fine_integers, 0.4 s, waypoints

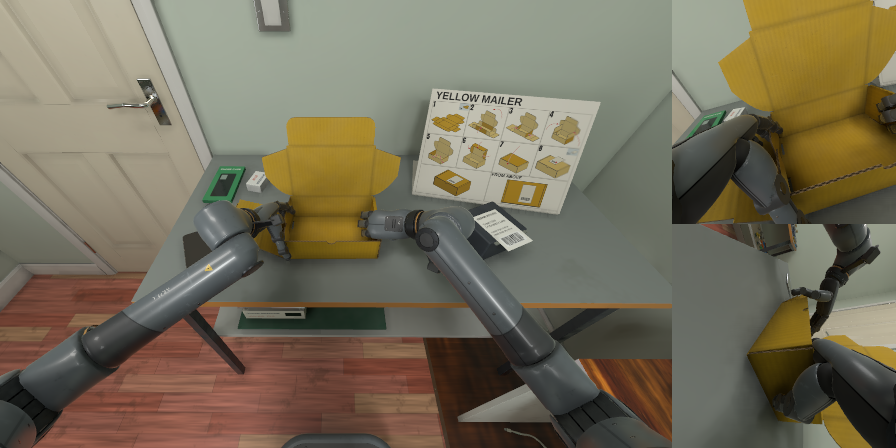R 599 -99 27, 66 11 -74, 0 99 15, 7, tips 15 33 123, 24 56 123, 6 57 123, -14 58 121. L 570 120 47, 10 -40 -91, -99 -11 -6, 96, tips 16 21 117, 30 -115 118, 6 -116 119, -19 -116 116. Base. Head 0 47. Camera 128 0 554, 68 0 -73, 0 -100 0
59918,-9872,2713,663,24172,1815,693,1546,3289,12294,2435,5610,12293,560,5654,12287,-1355,5786,12066,57014,11968,4726,21210,-19258,5091,9600,1648,2137,11679,3006,-11488,11800,560,-11570,11945,-1889,-11581,11601,0,0,0,-3,8202

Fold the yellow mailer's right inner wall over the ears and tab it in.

59863,-9731,1209,645,24025,1911,0,1790,4269,11980,2427,5530,12210,560,5762,12283,-1357,5504,11956,57100,11881,4446,21014,-19254,5080,9600,1647,2237,11678,3015,-11486,11798,560,-11186,12070,-1841,-11611,11574,-1,0,-3,-7,8202
